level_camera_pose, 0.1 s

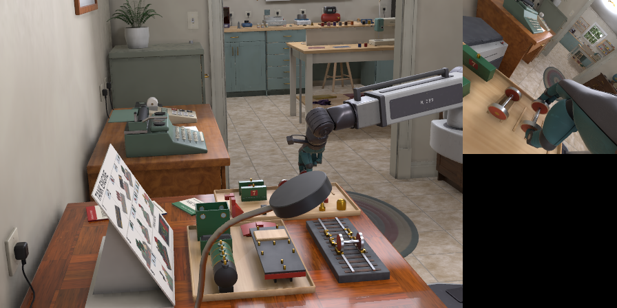R 220 596 1873, 0 100 1, -10 -1 99, 50, tips 15 14 122, 24 79 123, 6 79 123, -8 29 68, -16 30 59. Base. Camera 659, -1 26 96, 100 3 0
R555649718500600501490499599050t500500500i500500500m500500500r500500500l500500500 B500500500

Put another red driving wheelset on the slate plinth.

R555649718500600501490499599036t501515497i499492500m500491498r500500496l500501499
